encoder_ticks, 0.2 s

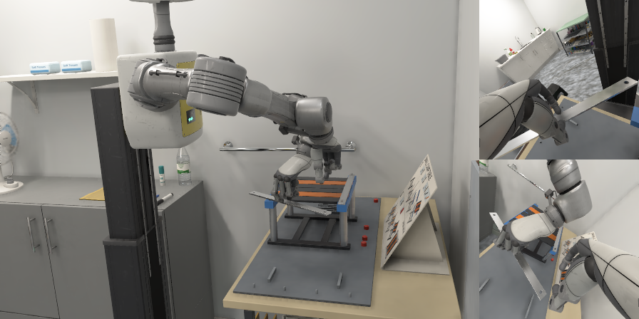R joints 71 69 -84 129 77 -36 3, 529 -138 310, 0 0 -100, 28 96 0, 19, tips 16 26 122, 17 76 123, 7 47 80, -11 43 71. L joints 58 32 -70 115 94 -68 -43, 410 -38 217, -8 5 -100, 64 77 -1, 6, tips 17 -35 123, 19 -67 124, 7 -49 68, -11 -47 60. Torso joints 905. Base. Camera 578 -1435 687, -21 95 -23, 98 20 -6
2861,2834,1088,3516,2925,1635,2088,19,16,26,122,17,76,123,7,47,80,-11,43,71,2711,2413,1248,3355,3113,1272,1562,6,17,-35,123,19,-67,124,7,-49,68,-11,-47,60,905,0,0,2048

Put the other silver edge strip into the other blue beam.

2861,2833,1087,3516,2923,1634,2089,19,16,26,122,17,76,123,7,47,80,-11,44,71,2724,2470,1261,3401,3214,1191,1438,0,17,-47,119,21,-55,119,7,-49,68,-11,-47,61,905,0,0,2048
